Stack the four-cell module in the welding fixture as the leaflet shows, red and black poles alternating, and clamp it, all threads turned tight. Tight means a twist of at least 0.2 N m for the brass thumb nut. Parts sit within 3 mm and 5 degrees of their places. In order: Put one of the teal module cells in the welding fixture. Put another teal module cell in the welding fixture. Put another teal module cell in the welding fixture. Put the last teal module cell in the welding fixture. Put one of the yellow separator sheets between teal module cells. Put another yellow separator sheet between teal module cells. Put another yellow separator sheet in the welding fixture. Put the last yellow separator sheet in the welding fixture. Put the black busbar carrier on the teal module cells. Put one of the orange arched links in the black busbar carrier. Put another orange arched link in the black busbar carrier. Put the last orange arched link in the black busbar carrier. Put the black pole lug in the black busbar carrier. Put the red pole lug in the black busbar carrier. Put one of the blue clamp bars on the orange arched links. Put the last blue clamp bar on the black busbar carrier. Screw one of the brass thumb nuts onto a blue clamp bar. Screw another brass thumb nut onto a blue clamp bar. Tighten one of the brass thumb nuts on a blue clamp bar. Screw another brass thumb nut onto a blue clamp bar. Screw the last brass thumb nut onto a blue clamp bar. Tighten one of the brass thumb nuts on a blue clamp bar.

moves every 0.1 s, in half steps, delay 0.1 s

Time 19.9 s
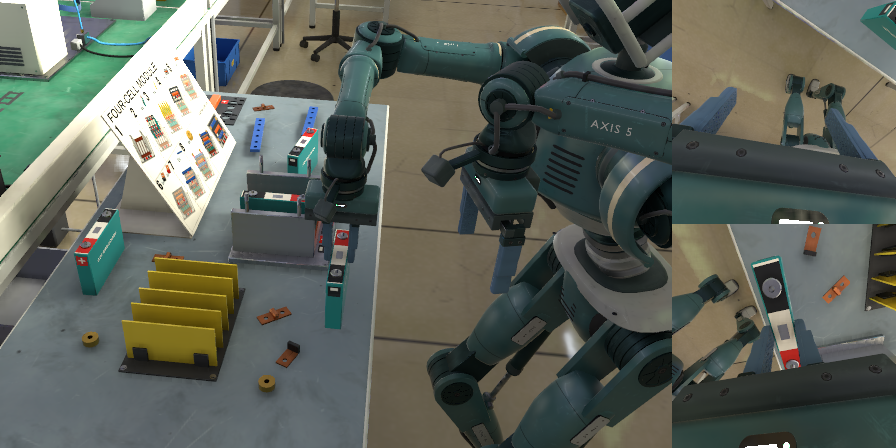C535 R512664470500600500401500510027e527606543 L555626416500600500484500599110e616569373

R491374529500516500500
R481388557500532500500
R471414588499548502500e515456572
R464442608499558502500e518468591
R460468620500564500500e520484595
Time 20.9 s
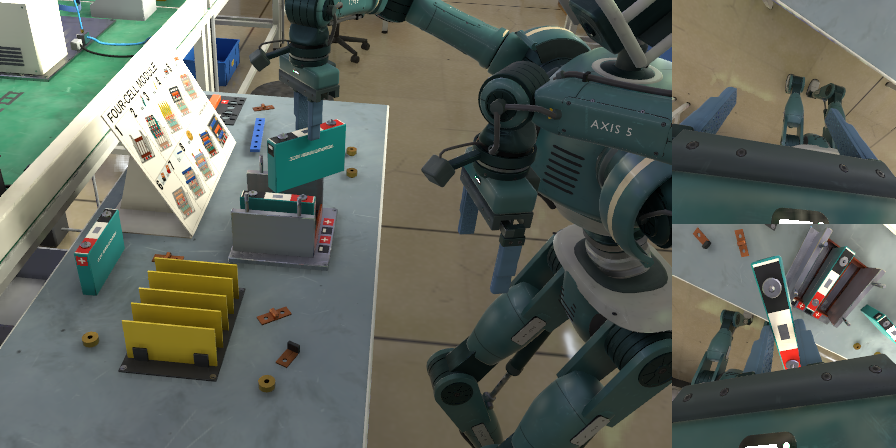C535 R497635516500600499446501584027e536591576 L555626417500600500484500599110e616569373

R460496623500568500500e534508562
R460496620500566500500e530506551
R465508604502556501500e524512540
R473526582502544501500e518514531
R486554545500526500500
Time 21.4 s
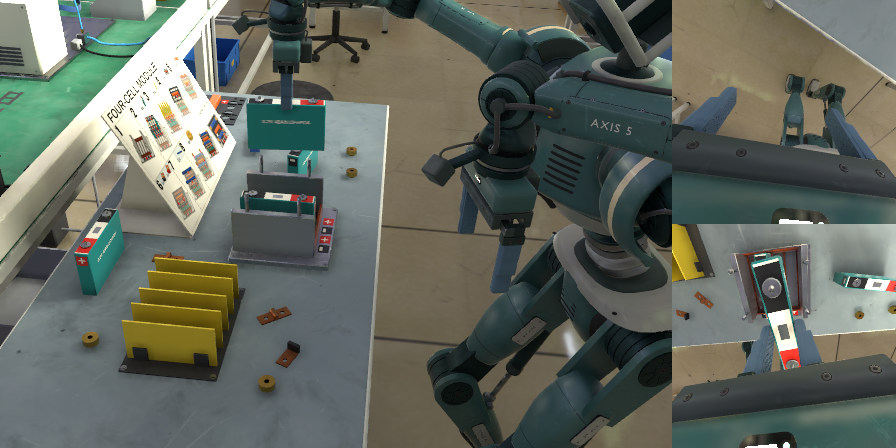C535 R486637546499600499501501600027e544594592 L555626417500600500484500599110e616569373

R494578516
R500596500
R501602498
R501592498
R501574498
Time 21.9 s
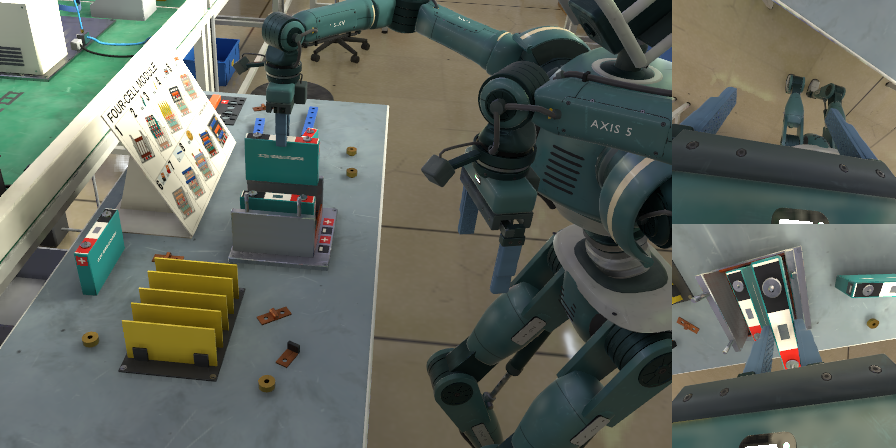C535 R485661550500600499508501600027e545603596 L555626417500600500484500599110e616569373

R501550498
R501532498
R500512500
hold
hold
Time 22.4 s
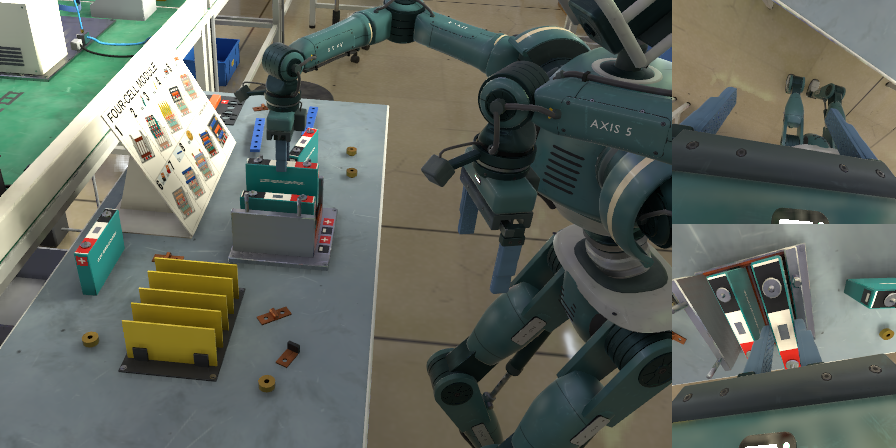C535 R485673550500600499508501600027e544608597 L555626417500600499484500599110e616569373

hold
R503494497502502501500
R504498495503502500500
R502500494
hold
R500500500
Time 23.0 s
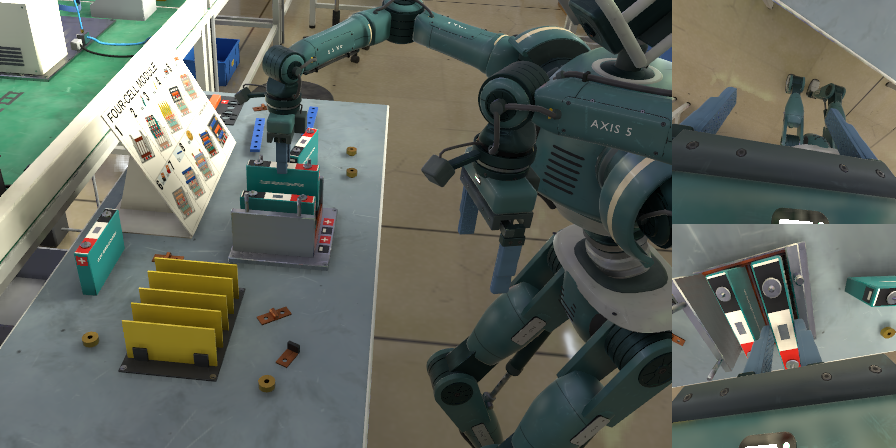C535 R485673550500600500509500600027e543608596 L555626417500600500484500599110e616569373

R502502501
R502506501
R501506498
R501506498
R501506498e497498497
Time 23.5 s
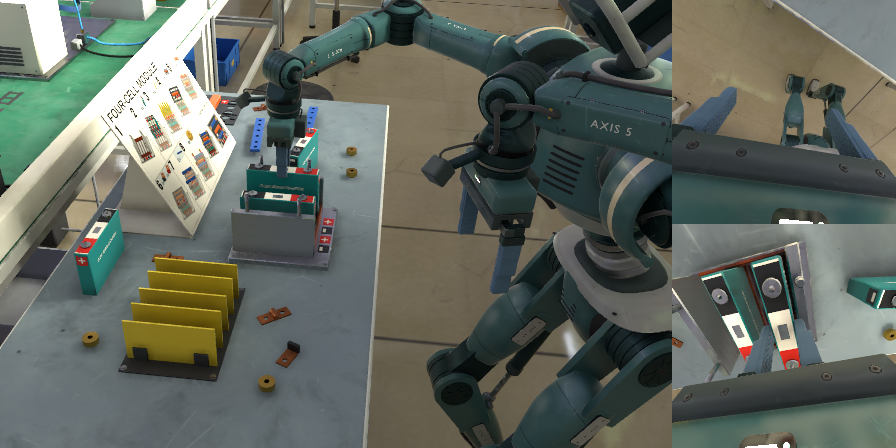C535 R485676550500600500509500600027e543609596 L555626417500600499484500599110e616569373

R500506500e498498499
R500504500e498500499
R500506500e500504500
R501506498e500502500
R503506500e500502500
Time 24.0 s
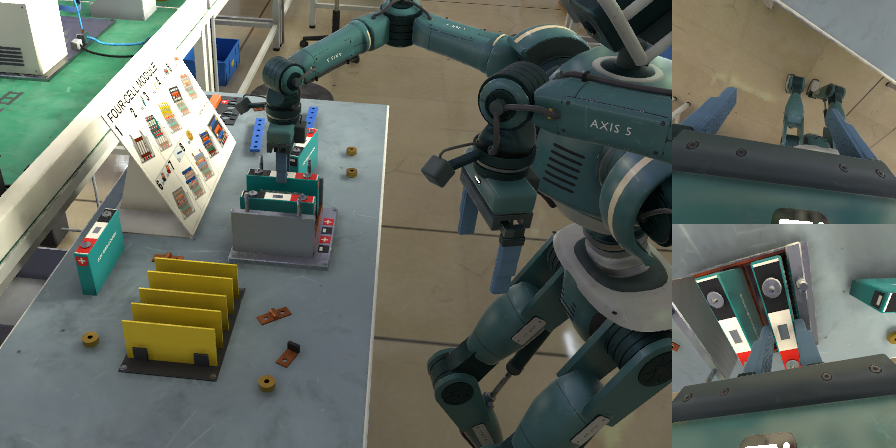C535 R485679550500600500509500600027e543610596 L555626417500600500484500599110e616569373

R501504498e500502500
Re500502500
hold
hold
R500496500500500500511
R500502500
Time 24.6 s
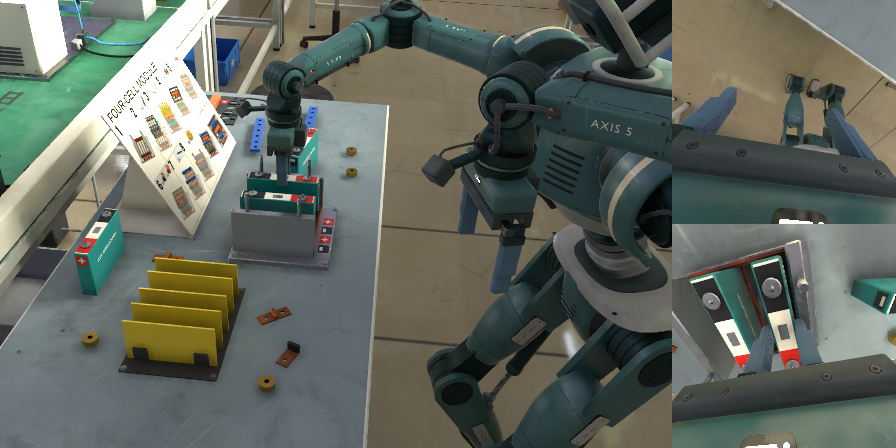C535 R485680550500600501509499600027e543611596 L555626417500600500484500599110e616569373

R503504500
hold
hold
R500486500
R500460500500500500508
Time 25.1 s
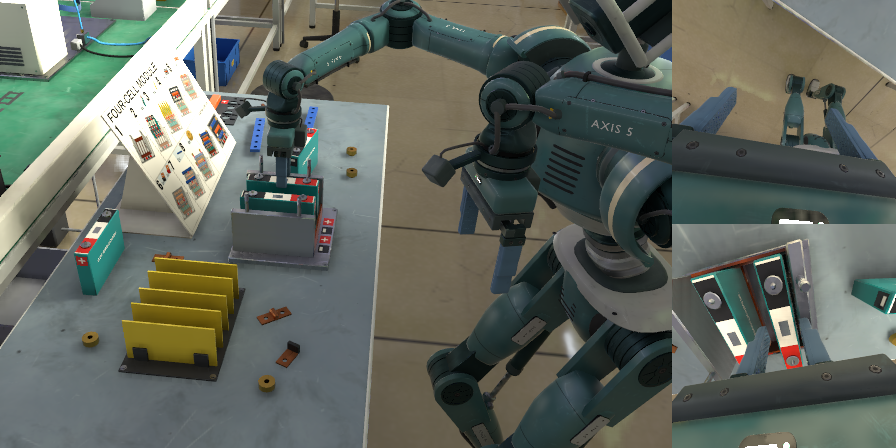C535 R485680550500600501509499600038e543611595 L555626417500600500484500599110e616569373

R500434503500498500500
R502420510500494500500
R506428531500476500500e521470518
R511448559500452500500
R514472582500434500500
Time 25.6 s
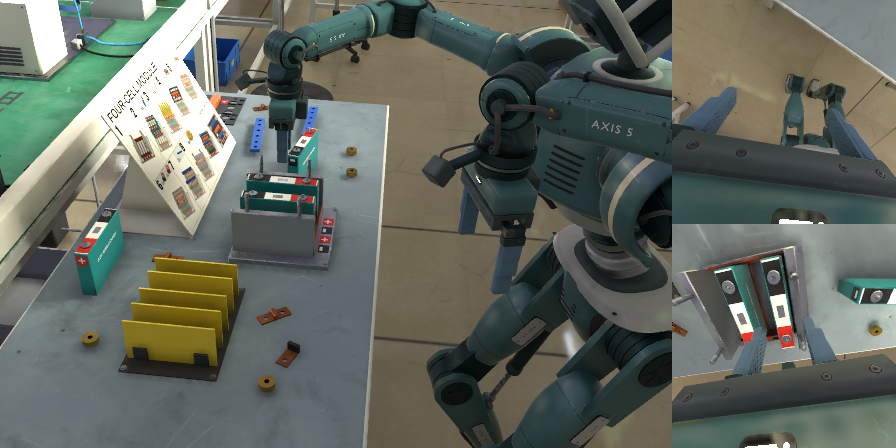C535 R486665552500600500501500600046e545605598 L555626416500600500484500599110e616569373

R516490594500426500500
R516498599500422500500
R516500599500420500500
R516500599502418501500
R517502598502418501500
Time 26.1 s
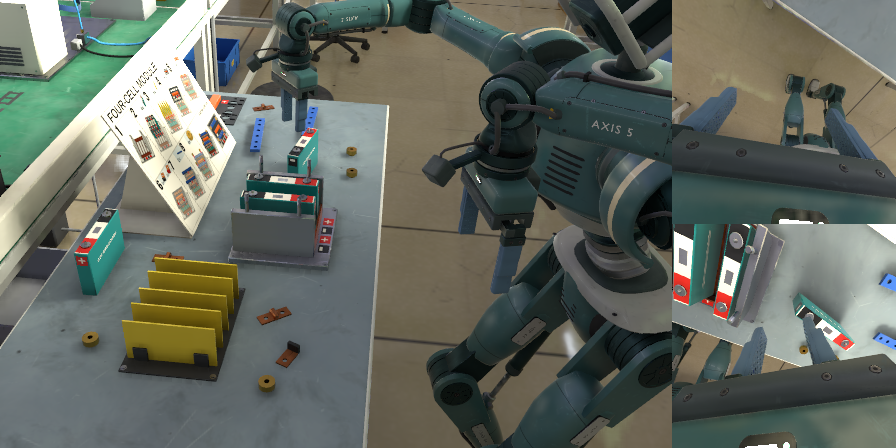C535 R490661576500600499440500580046e557607609 L555626416500600500484500599110e616570373

R515510591501426498500
R513522578501436498500e527508517
R509538555500454500500e523508514
R504554527502476501500e512512507
R501556508e502510501
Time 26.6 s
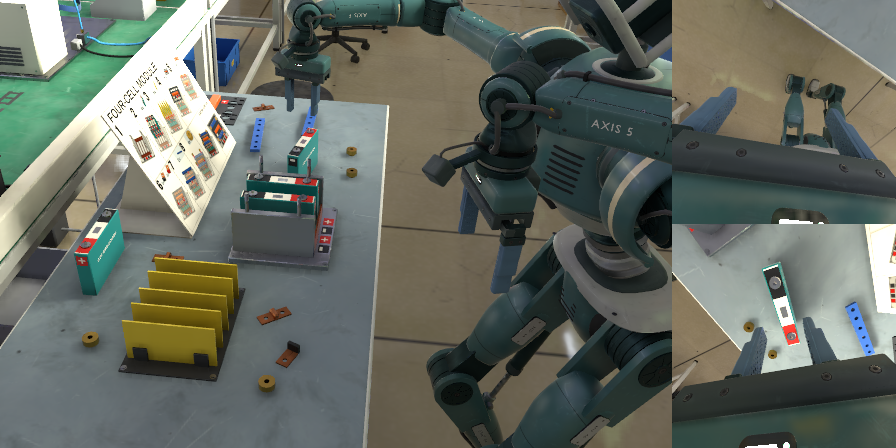C535 R493664597500600499406500533046e566610616 L555626417500600500484500599110e616569373

R500544500
R498526499
hold
R500502500
hold
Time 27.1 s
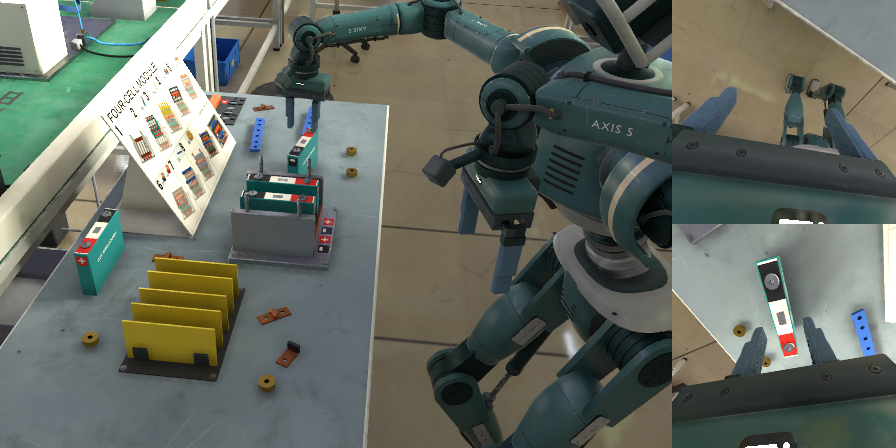C535 R493675599500600500404500528046e566612616 L555626417500600500484500599110e616569373

hold
R501508498
R503524497
R504534498
R504538498
R501532498
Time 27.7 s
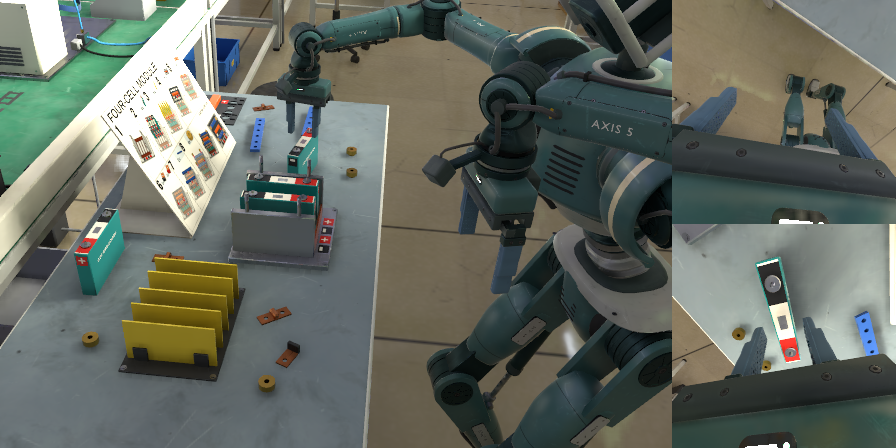C535 R494679598500600500404500528046e566613616 L555626416500600500484500599110e616569373

R501526498500500500460
R498516499500500500460
R500506500500500500460
R500500500500500500466
hold
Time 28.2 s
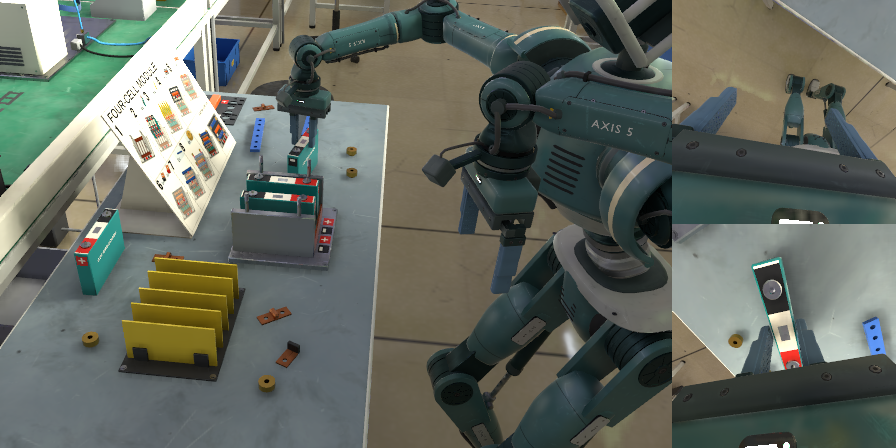C535 R494685598500600500404500528030e565615615 L555626417500600500484500599110e616569373

hold
hold
R500484500
R502460501
R498422499
R500386497
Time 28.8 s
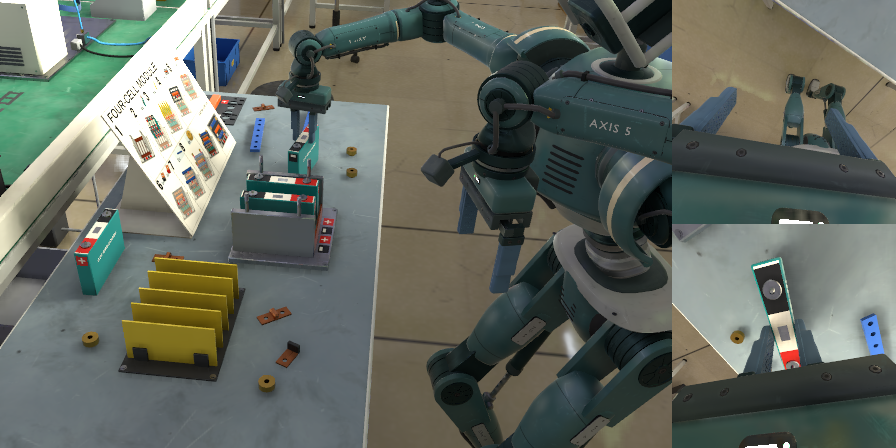C535 R494681598500600500404500528027e566614616 L555626417500600499484501599110e616569373

R498368496
R500366497499498502500
R497370485499486502500e488466490
R494376464500470500500e477458481
R490394440500450500500e469460474
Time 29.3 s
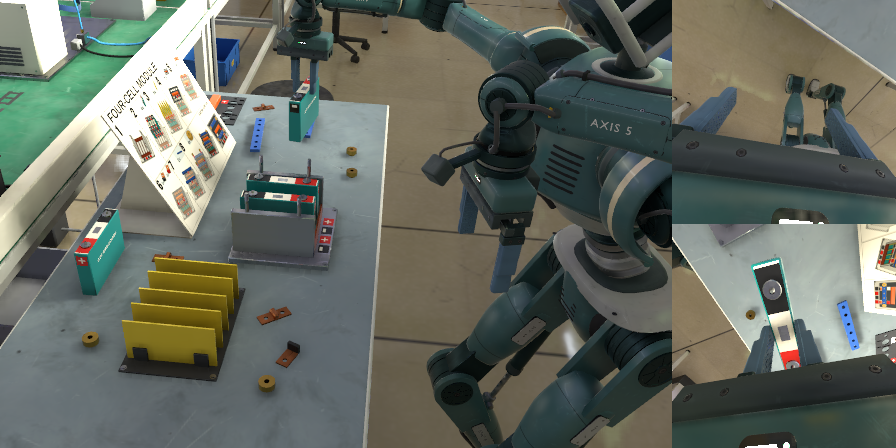C535 R494649596500600500402500521027e566608615 L555626417500600499484501599110e616569373

R488424424500434500500e463466469
R485454415499426502500e463476469
R485474412499422502500e462484468
R487488413500424500500e463486466
R485492415502424501500e464486465
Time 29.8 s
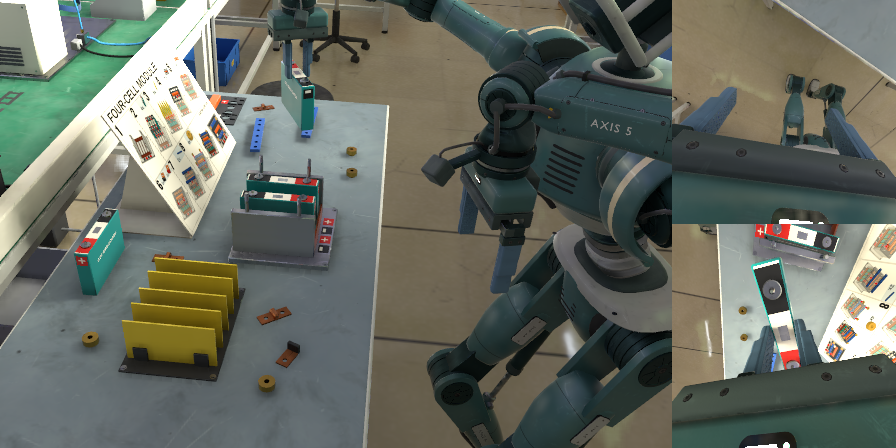C535 R490635576501600499409500460027e557600607 L555626417500600499484501599110e616569373

R485494415502424501500e462486461
R487494413500424500500e462488458
R487496413500424500500e462490455
R487496413500424500500e462492452
R488506424500432500500e468498457
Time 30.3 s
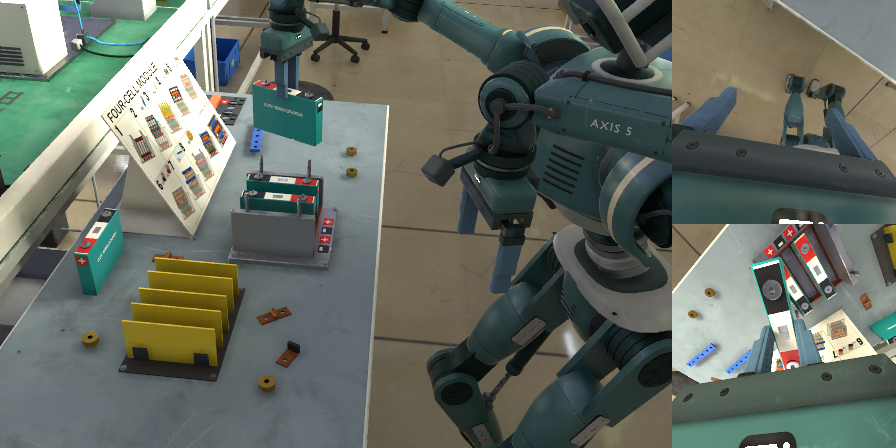C535 R486635553501600500457500410027e547597597 L555626417500600499484501599110e616569373

R490522437500444500500e474504465
R494548461500464500500e483520483
R497574482500484500500e493526499
R500592497500496500500
R502600501
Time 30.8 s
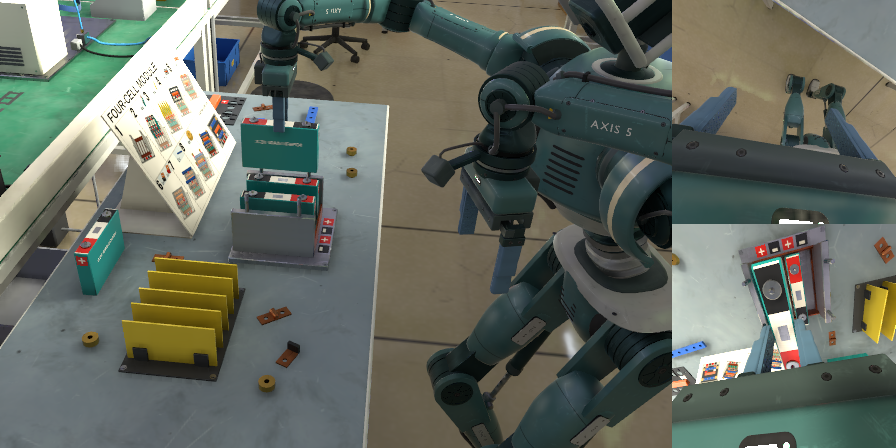C535 R484649542501600500491500400027e540601590 L555626417500600500484500599110e616569373

R502592501
R502578501
R500554500
R500538500
R500518500
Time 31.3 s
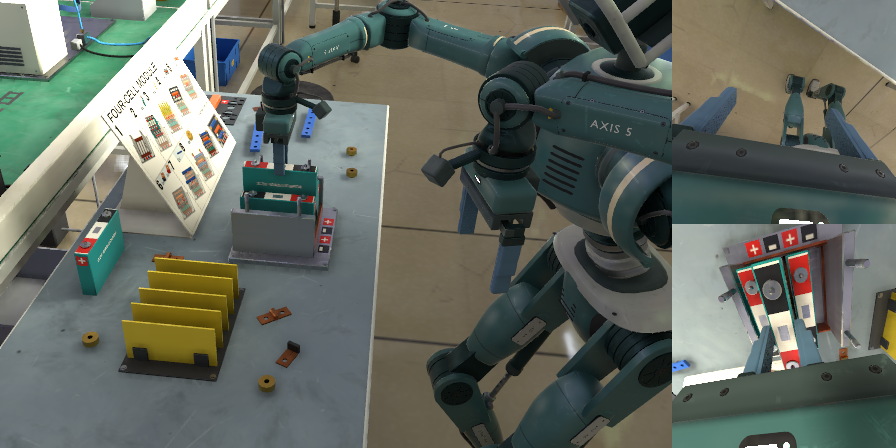C535 R484670542501600500491500400027e540610592 L555626417500600500484500599110e616569373

R503504500
hold
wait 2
R500496500
R502498501497500500500
R502502501
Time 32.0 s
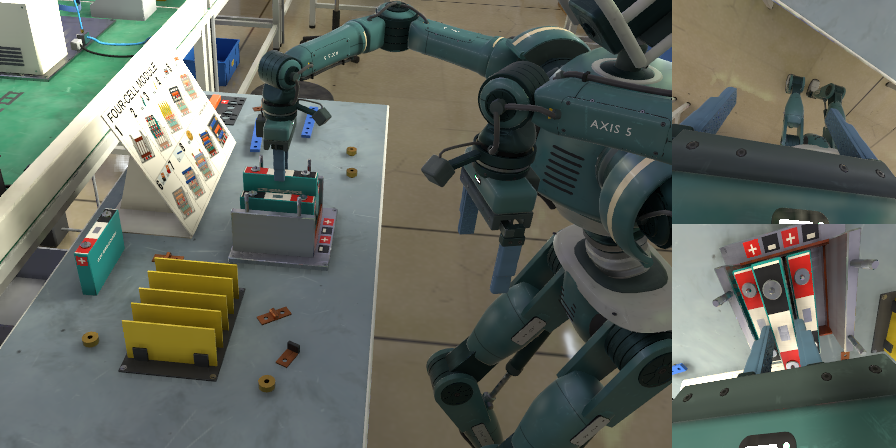C535 R485673542501600500491500400027e540611592 L555626417500600500484500599110e616569373

R502504501499500502500
R500506500
R500506500
R500504500
R500504500
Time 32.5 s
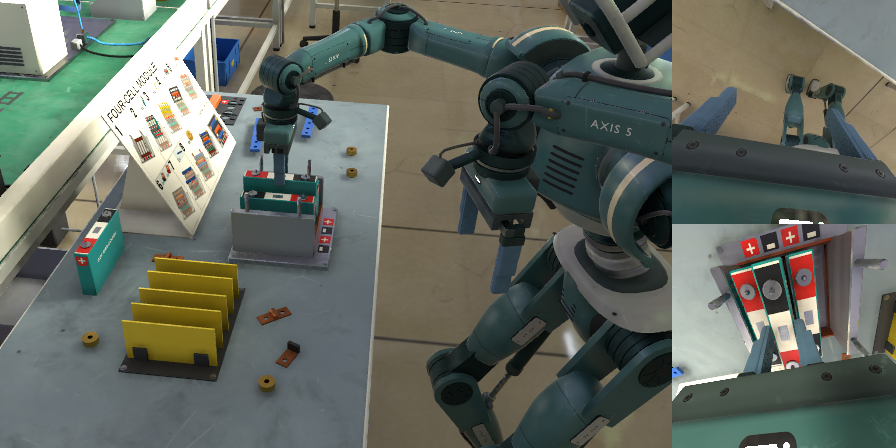C535 R485675542500600499491499400027e540613592 L555626417500600500484500599110e616569373

R501506498
R503506500
R503506500
R500506500
R500504500
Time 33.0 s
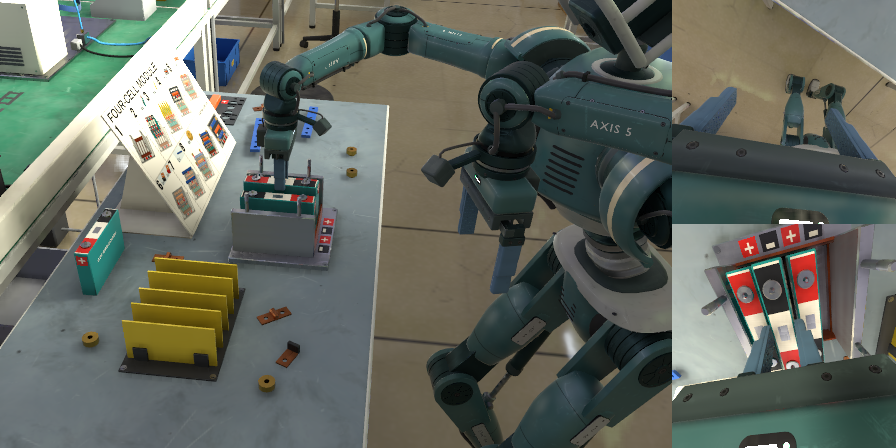C535 R485678542500600499491499400027e540614592 L555626417500600500484500599110e616569373

R500500500
hold
hold
hold
R500500500500500500511
hold
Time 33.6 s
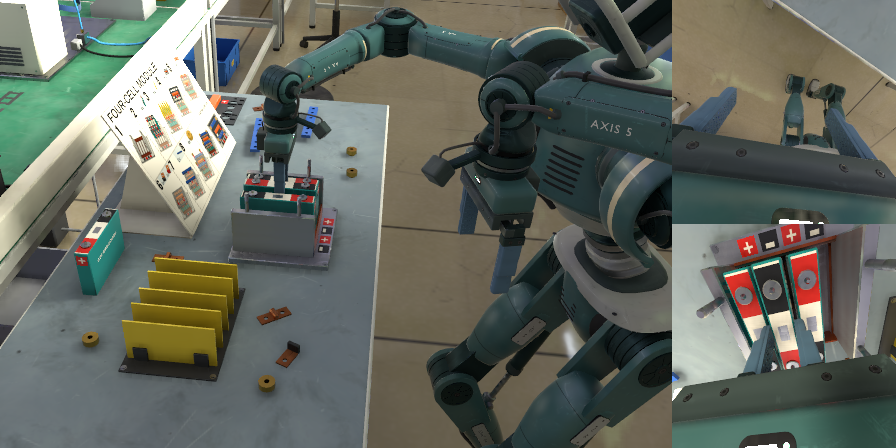C535 R485680542500600499491499400027e540614592 L555626417500600500484500599110e616569373

hold
hold
R502498501
R503484500
R501466498
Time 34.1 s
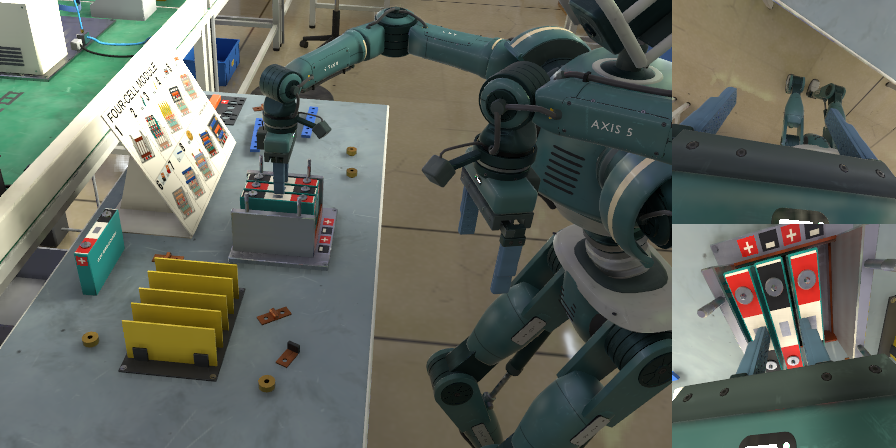C535 R485679542500600499491499400038e540614592 L555626417500600500484500599110e616569373

R500446500
R502434501503500500500e503468500
R502436501e503470500
R501448498e503478500
R500472500e501486498
